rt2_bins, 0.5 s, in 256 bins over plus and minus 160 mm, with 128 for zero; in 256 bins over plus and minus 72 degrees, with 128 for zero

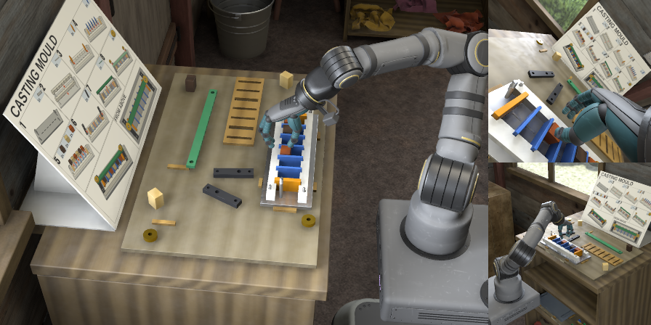R 400 -33 83, 1 0 -100, 100 -4 1, 25, tips 13 19 104, 20 57 105, 6 57 105. Base. Camera 360 1114 1112, 7 -72 -69, -100 -9 -1

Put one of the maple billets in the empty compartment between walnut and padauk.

0 207 171 132 127 128 164 147 128 129 128 128 128 128 128 128 128 128 128 128
